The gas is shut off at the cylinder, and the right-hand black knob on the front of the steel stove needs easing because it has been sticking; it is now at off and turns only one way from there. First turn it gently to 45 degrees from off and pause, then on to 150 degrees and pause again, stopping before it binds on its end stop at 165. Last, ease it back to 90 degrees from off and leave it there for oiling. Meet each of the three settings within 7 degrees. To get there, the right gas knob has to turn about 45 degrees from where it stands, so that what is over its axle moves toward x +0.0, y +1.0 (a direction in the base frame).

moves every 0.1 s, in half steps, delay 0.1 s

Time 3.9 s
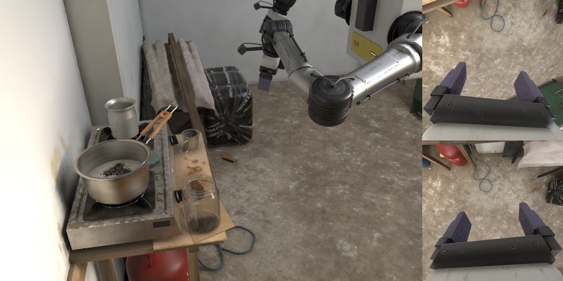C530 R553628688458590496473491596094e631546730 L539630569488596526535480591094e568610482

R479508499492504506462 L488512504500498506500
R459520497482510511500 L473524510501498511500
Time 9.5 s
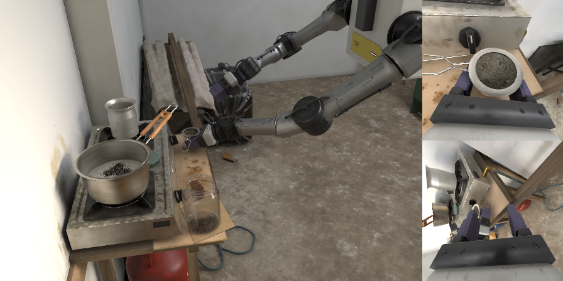C530 R492670630419553476524568569056e579644706 L467695587411539523524500597064e571647535

R490516442481510506500 L516494421
R486522430477514507500 L518498415
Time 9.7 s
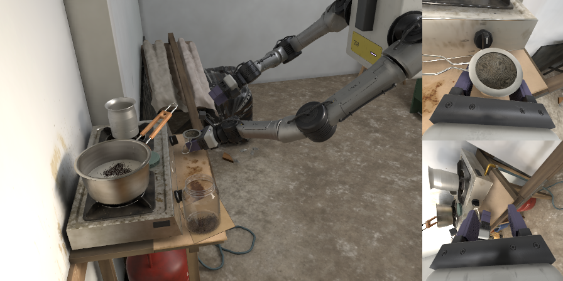C530 R491671624417550476525573564056e579648702 L469694580411539523524500597064e571648526

R482524420474516508500 L518500415
R477524416474516508500 L518502415
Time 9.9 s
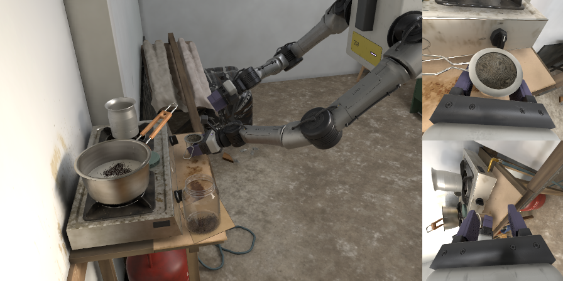C530 R489674617415546476526579556056e579654695 L471694571411539523525500597064e573648516

R475526416474516508500 L517502419
R470526418473518510500 L514502427
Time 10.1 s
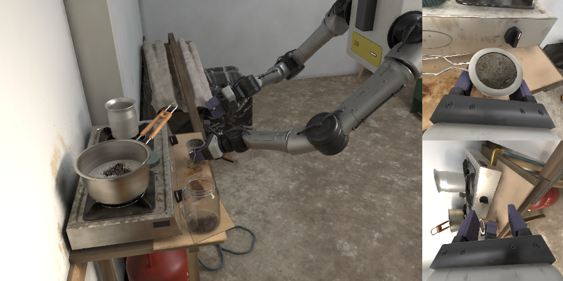C530 R487676608412541476527584546056e579661685 L473694562411539523525500597064e576648508

R467528422472518509500 L512502439
R460526425472516509500 L509500454
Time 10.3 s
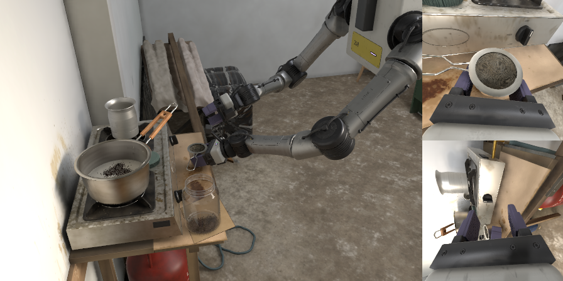C530 R484679599409536479527589536056e580666673 L475695554411539523525500597064e578648501

R451524431473516510500 L506500470
R442524440473518510500e488504386 L503500486
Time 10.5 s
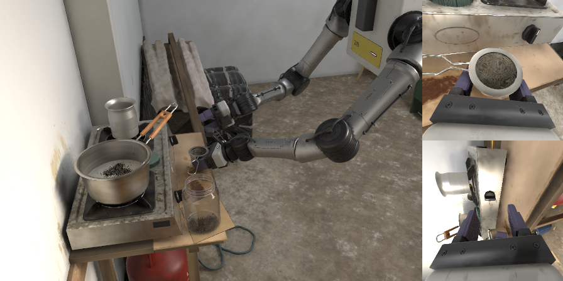C530 R479682591407531480526593525056e580670661 L476695550411539523525500597064e580648497

R437524449474516508500
R442518466478514508500
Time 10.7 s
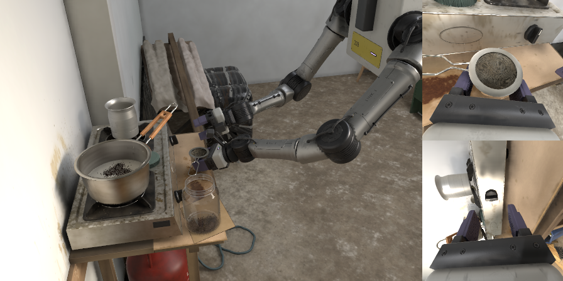C530 R473685585405526484524596514056e579670649 L476695549411539523525500597064e580648495

R453512482484510505500
R475508494
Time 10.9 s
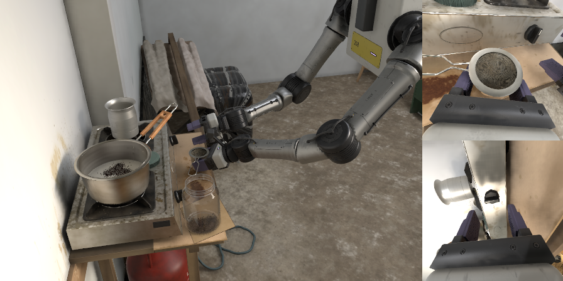C530 R467687582404523486522597506056e577669639 L476695549411539523525500597064e581648495

hold
R499500504
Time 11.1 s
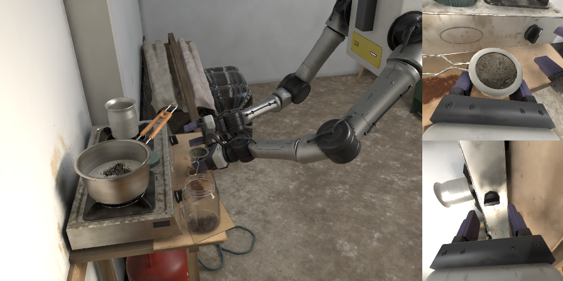C530 R465687581403522487522598504056e576667635 L476695549411539523525500597064e581648495

L500500500
hold
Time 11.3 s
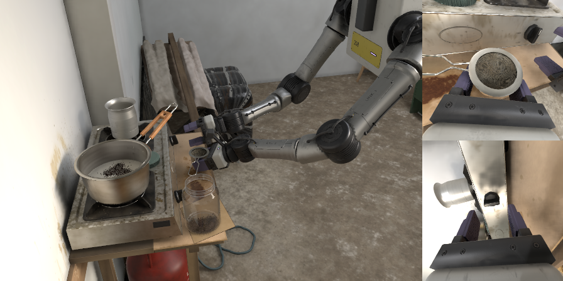C530 R465687582403522487522598504056e576667635 L476695549411539523525500597064e581648495

hold
R482502496
R466506495497500501500
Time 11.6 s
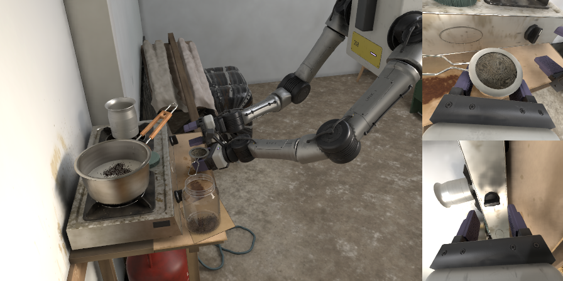C530 R465687582403522487522598504056e575667635 L476695549411539523525500597064e580648495

R452506492
R451510494
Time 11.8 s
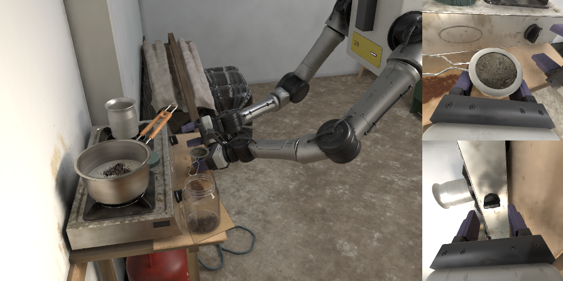C530 R462688581403522486521598503056e573665633 L476695549411539523525500597064e580648495

R460508493
R474506496
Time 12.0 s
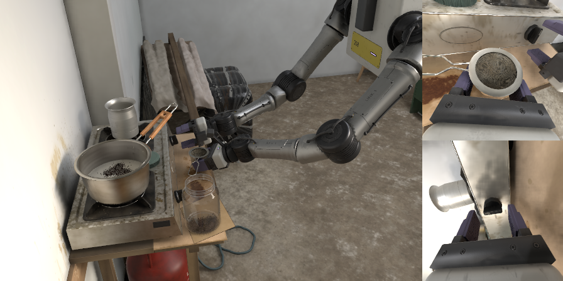C530 R457689580403521486521598503056e569660629 L476695549411539523525500597064e580648495

R488504498
hold
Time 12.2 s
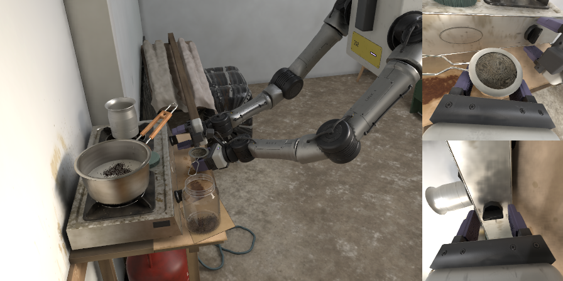C530 R453689580403521486521598503056e565657627 L476695549411539523525500597064e581648495

hold
R500498500500500500473
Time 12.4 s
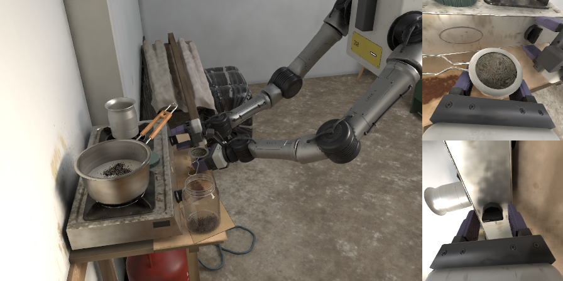C530 R453690580403521486521598503056e565656626 L476695549411539523525500597064e580648495

hold
R500500500
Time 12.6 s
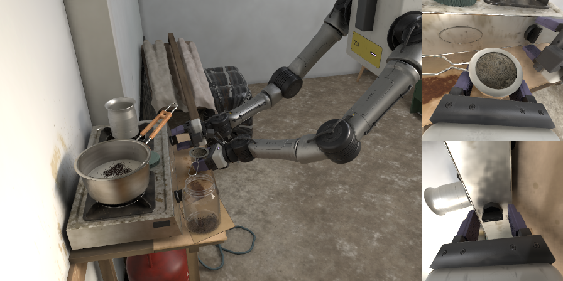C530 R453690580403521486521598503056e565656626 L476695549411539523525500597064e580648495

hold
hold
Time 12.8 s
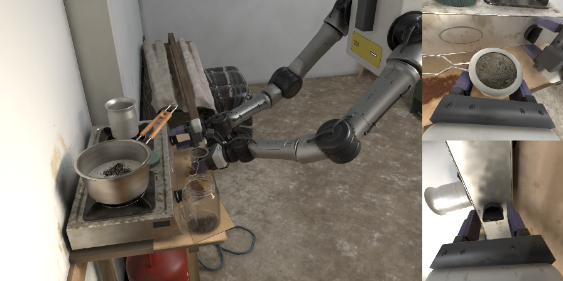C530 R453689580403521486521598502048e565656626 L476695549411539523525500597064e580648495

hold
hold
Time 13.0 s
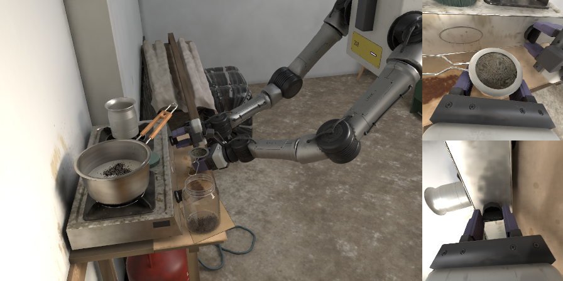C530 R453690580403521486521598503038e565656626 L476695549411539523525500597064e580648495

hold
R500500500510498501500
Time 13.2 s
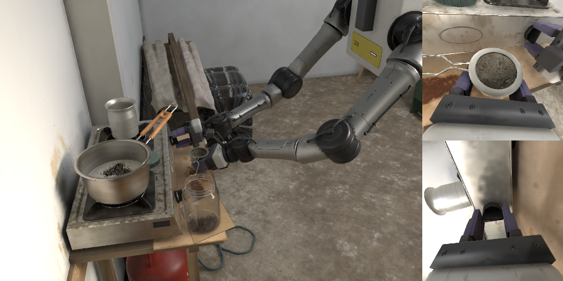C530 R453690580403521486521598503038e565656626 L476695549411539523525500597064e580648495

R500500500520496503500
R500500500532494504500
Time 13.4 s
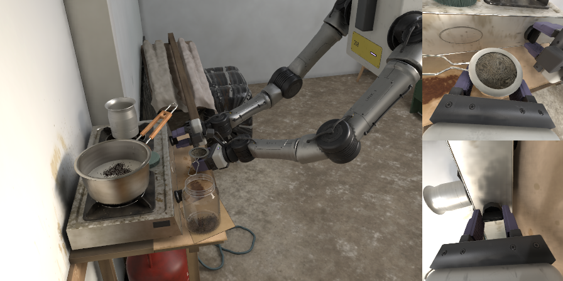C530 R453690580403522486521598507038e565656627 L476695549411539523525500597064e580648495

R500500500540492505500
R500500500546490507500
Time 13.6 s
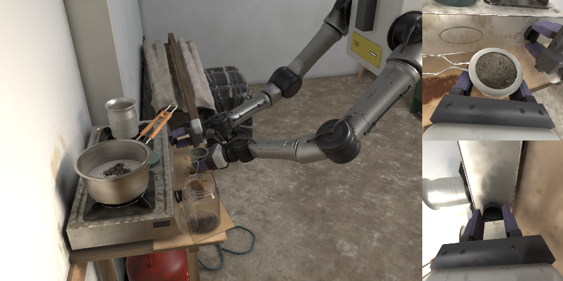C530 R453690580403522486519596520038e565656627 L476695549411539523525500597064e580648495

R500500500547490505500
R500500500547490505500
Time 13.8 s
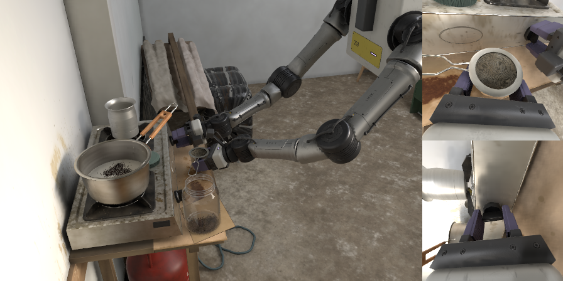C530 R453690580403522487516592537038e564656628 L476695549411539523525500597064e580648495

R500500500546490507500
R500500500540490505500
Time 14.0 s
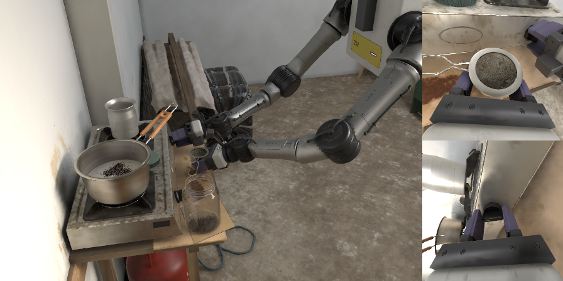C530 R453690580403522487512585552038e564656628 L476695549411539523525500597064e580648495

R500500500534492505500
R500500500526494504500
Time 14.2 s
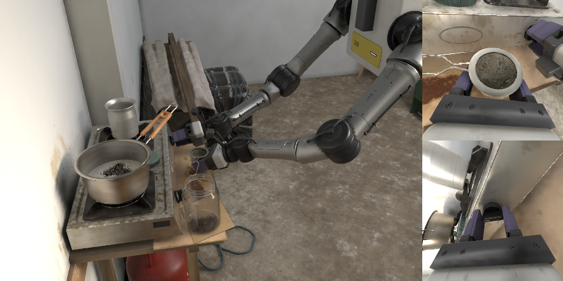C530 R453690580403522487508577564038e563655629 L476695549411539523525500597064e580648495

R500500500516496503500
R500500500508498501500
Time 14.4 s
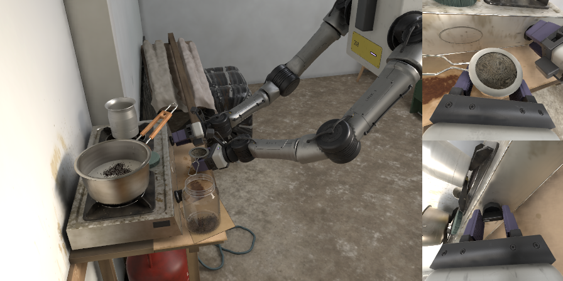C530 R453690580403522487506571570038e563655629 L476695549411539523525500597064e580648495

hold
hold
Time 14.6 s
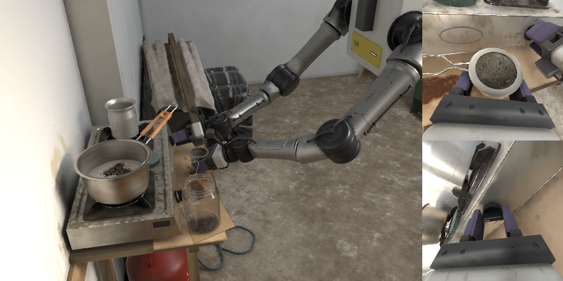C530 R453690580403522487506569572038e563655629 L476695549411539523525500597064e580648495

hold
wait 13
R500500500514496503500
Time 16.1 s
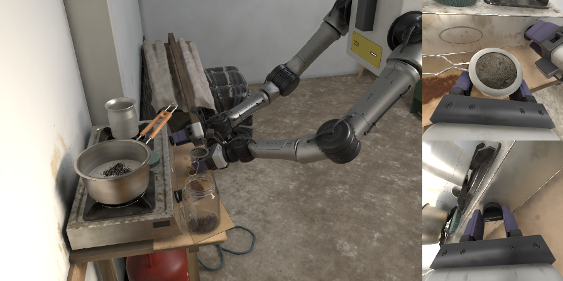C530 R453690580403522487506569572038e563655629 L476695549411539523525500597064e580648495

R500500500528494503500
R500500500544490506500
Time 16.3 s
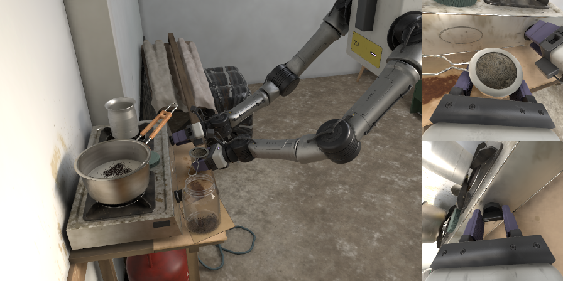C530 R453690580403522487504565576038e562655629 L476695549411539523525500597064e580648495

R500500500558486509500
R500500500564486509500
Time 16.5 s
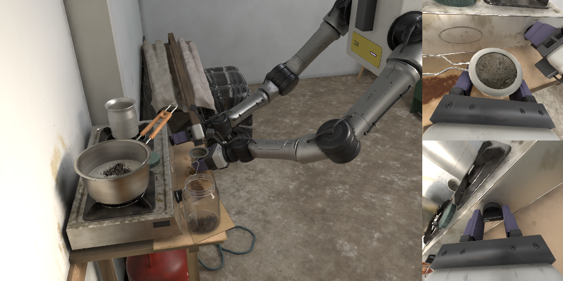C530 R453690580403522487499551586038e562654630 L476695549411539523525500597064e580648495

R500500500564484509500
R500500500564484509500
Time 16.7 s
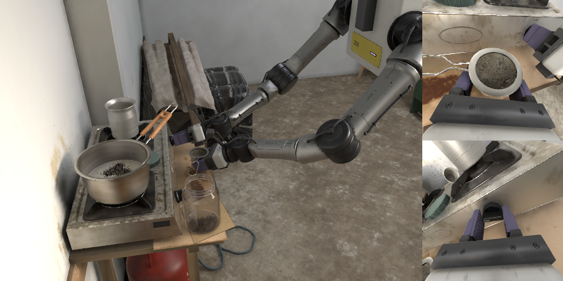C530 R453690580403522487493529596038e561654631 L476695549411539523525500597064e580648495

R500500500564484509500
R500500500564484509500
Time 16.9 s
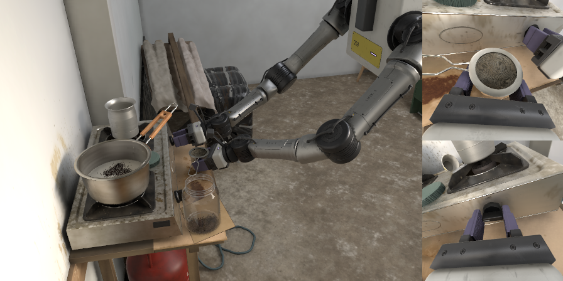C530 R453690580403522487488505599038e560653632 L476695549411539523525500597064e580648495

R500500500564484509500
R500500500564484509500
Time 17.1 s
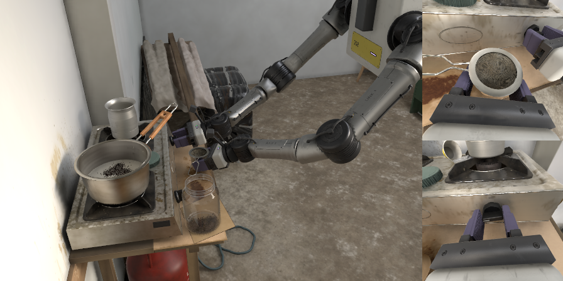C530 R453690580403522487483481597038e559652632 L476695549411539523525500597064e580648495

R500500500564484509500
R500500500564484509500
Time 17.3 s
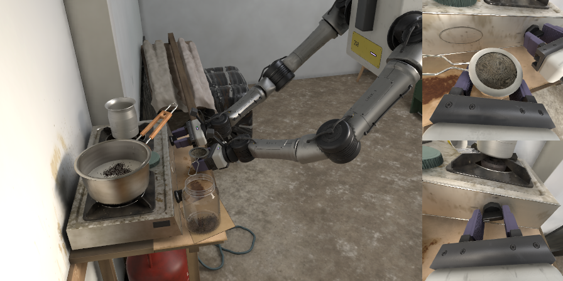C530 R453690580403522487479459589038e558651633 L476695549411539523525500597064e580648495

R500500500564486509500
R500500500557486506500
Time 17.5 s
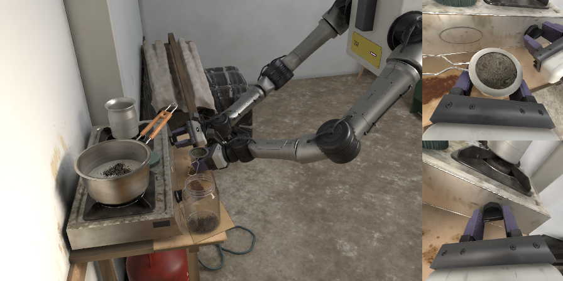C530 R453690580403522487476439575038e557650634 L476695549411539523525500597064e580648495

R500500500549488506500
R500500500534492505500
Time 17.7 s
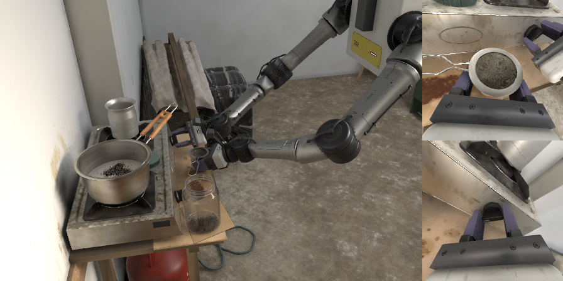C530 R453690580403522487475424560038e556649634 L476695549411539523525500597064e580648495

R500500500524494504500
hold
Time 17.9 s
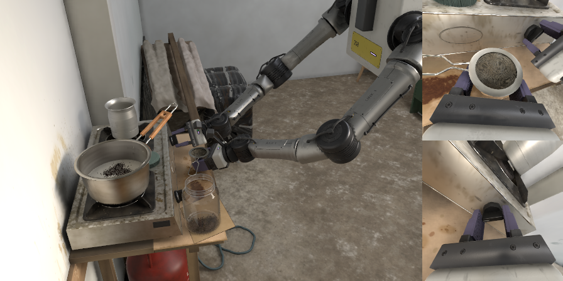C530 R453690580403522487475418551038e556649635 L476695549411539523525500597064e580648495

hold
R500500500500500500500
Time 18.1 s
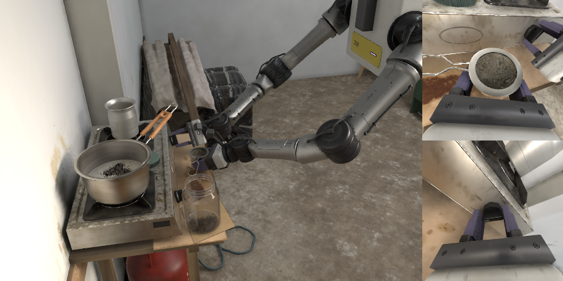C530 R453690580403522487475416548038e556648635 L476695549411539523525500597064e580648495

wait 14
R500500500488502498500
R500500500473506497500
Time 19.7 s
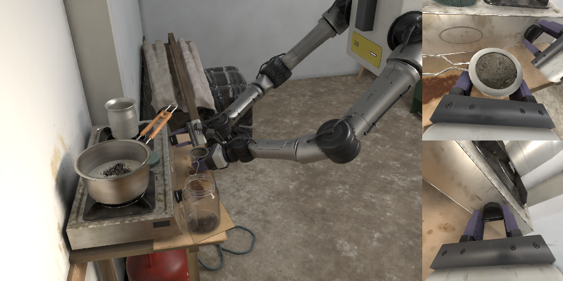C530 R453690580403522487475416548038e556648635 L476695549411539523525500597064e580648495

R500500500458510494500
R500500500446512492500
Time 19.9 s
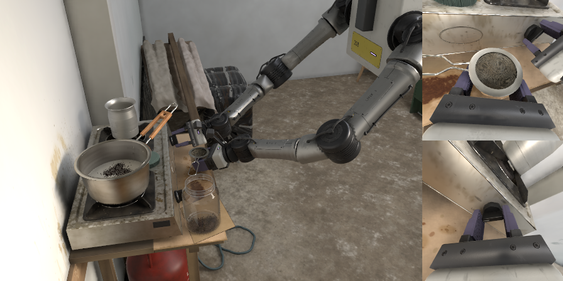C530 R453690580403522487475421555038e556649634 L476695549411539523525500597064e580648495

R500500500439514492500
R500500500437514492500
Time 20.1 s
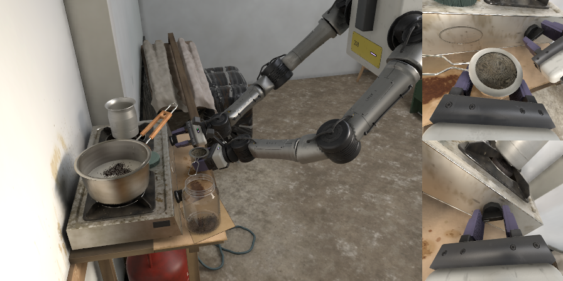C530 R453690580403522487475433570038e557650634 L476695549411539523525500597064e580648495

R500500500437514492500
R500500500439514492500
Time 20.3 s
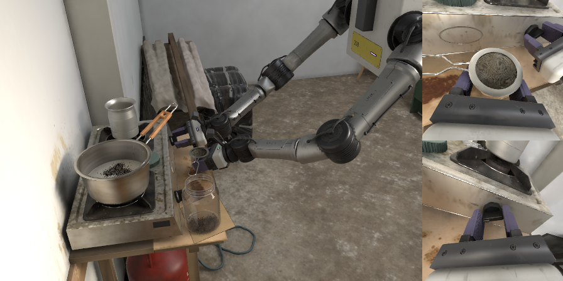C530 R453690580403521487477452585038e558651633 L476695549411539523525500597064e580648495

R500500500446512492500
R500500500454510493500
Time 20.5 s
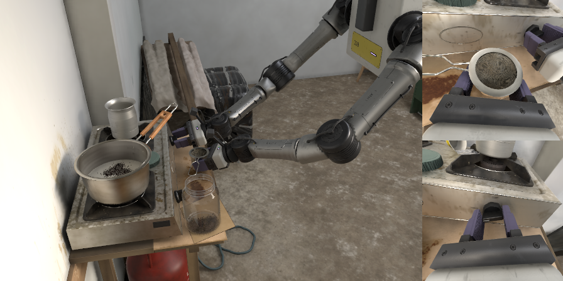C530 R453690580403521487481472594038e559652633 L476695549411539523525500597064e580648495

R500500500466508495500
R500500500478504497500
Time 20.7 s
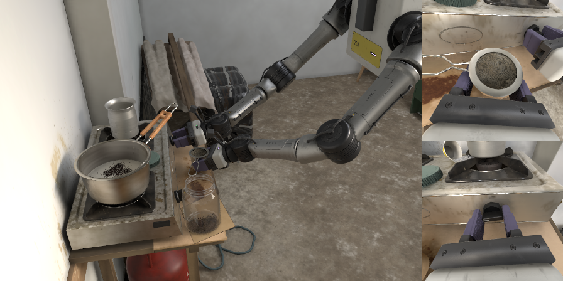C530 R453690580403521487484490598038e559652632 L476695549411539523525500597064e580648495

R500500500488502498500
hold
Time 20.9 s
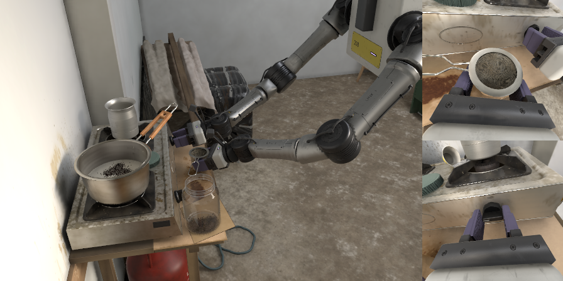C530 R453690580403521487486499599038e560653632 L476695549411539523525500597064e580648495

hold
R500500500500500500518
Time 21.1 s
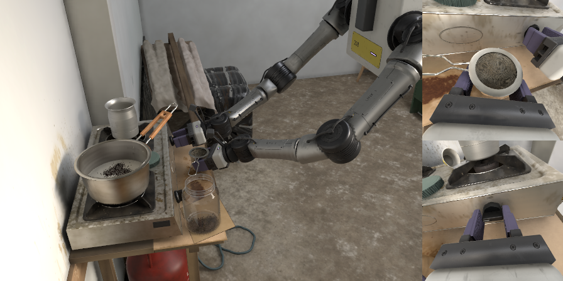C530 R453690580403521487486501599038e560653632 L476695549411539523525500597064e580648495

hold
hold
hold
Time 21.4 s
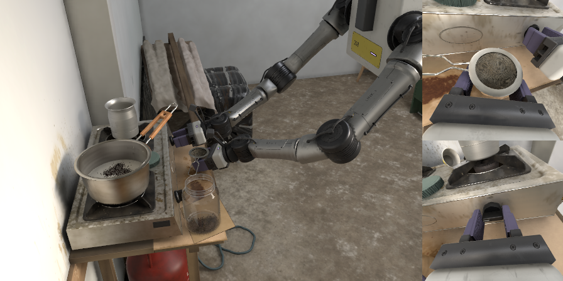C530 R453690580403521487486501599041e560653632 L476695549411539523525500597064e580648495

hold
hold
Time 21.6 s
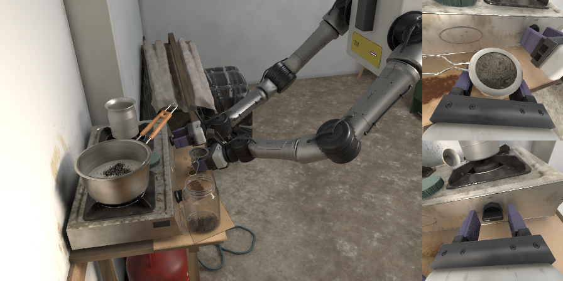C530 R453690580403521487486501599056e560653632 L476695549411539523525500597064e580648495

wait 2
R518496502
R538490506
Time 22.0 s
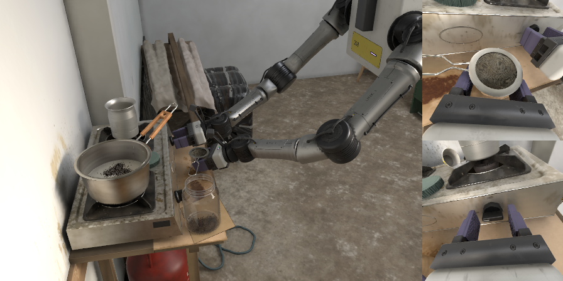C530 R453690580403521487486501599056e560653632 L476695549411539523525500597064e580648495

R563486515501498498500
R576482524502498494500 L501500504
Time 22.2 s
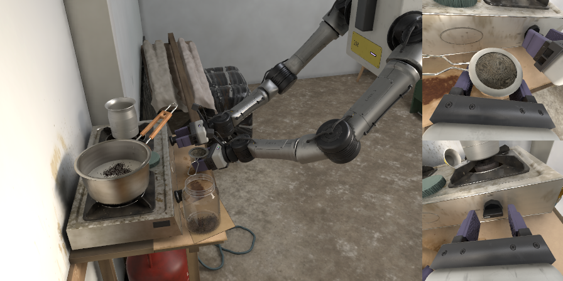C530 R457689580403522487486501599056e562656637 L476695549411539523525500597064e580648495

R580476537503496491500 L496498520
R578472551503494486500 L491498539
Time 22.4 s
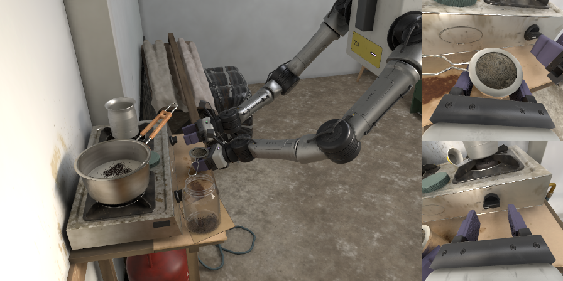C530 R465687583404524486486500599056e567661645 L476695549411539523525500597064e580648495

R566470567503492484500 L485498564
R556472578505492485500 L481498582
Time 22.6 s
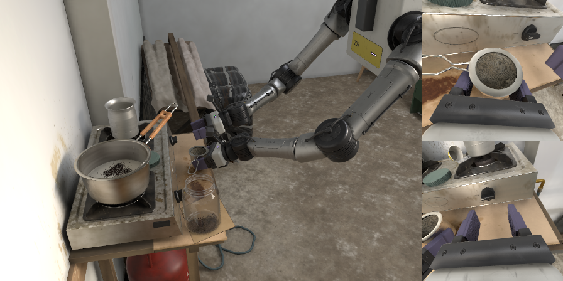C530 R473684587405528484484500599056e570664656 L475695553411539523525500597064e579648498

R545470585505492485500 L480496592
R540470589504492482500 L480496590
